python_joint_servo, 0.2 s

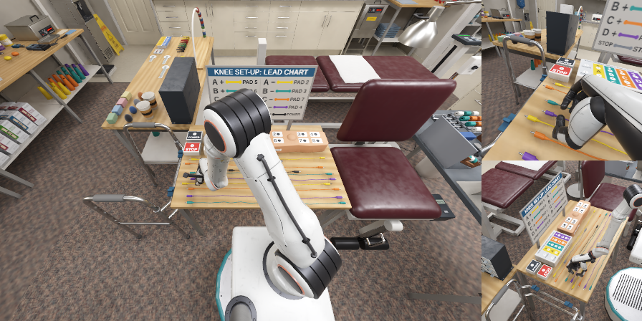R joints -41 39 127 21 -36 46, 488 394 39, -1 46 -89, 100 1 0, 5, tips 25 49 154, 26 87 157, 9 62 106, -15 57 94, -30 56 85. Torso joints 567. Base. Head 0 54. Camera 14 158 864, 58 0 -81, 0 -100 0
arm.servo_j([-0.710, 0.672, 2.221, 0.370, -0.622, 0.802])
arm.gripper.move(0.005)
arm.move_thumb(0.025, 0.049, 0.154)
arm.move_index(0.026, 0.087, 0.157)
arm.move_middle(0.009, 0.062, 0.106)
arm.move_ring(-0.015, 0.057, 0.094)
arm.move_little(-0.030, 0.056, 0.085)
torso.move(0.567)
base.move(0.000, 0.000, 0.000)
head.move(0.001, 0.951)

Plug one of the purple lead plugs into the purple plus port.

arm.servo_j([-0.719, 0.681, 2.218, 0.406, -0.631, 0.783])
arm.move_thumb(0.025, 0.048, 0.154)
